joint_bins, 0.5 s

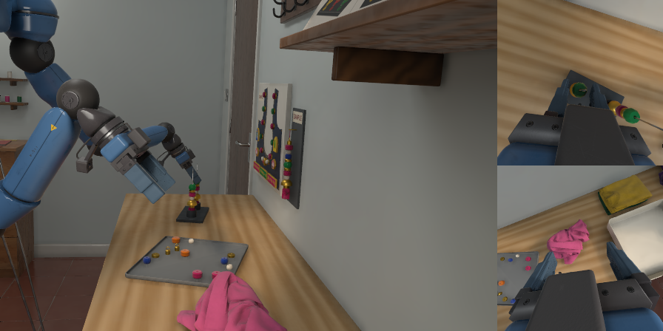R joints 3 10 138 2 -103 -1, 536 -230 315, 70 0 -71, 0 -100 0, 94. L joints 62 37 62 24 -74 -46, 470 754 139, 54 17 -82, 29 -96 0, 40. Torso joints 711. Camera 720 -1113 515, -2 99 -16, 100 3 5

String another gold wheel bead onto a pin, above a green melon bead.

128 128 127 128 129 128 255 138 72 216 131 96 133 94 128
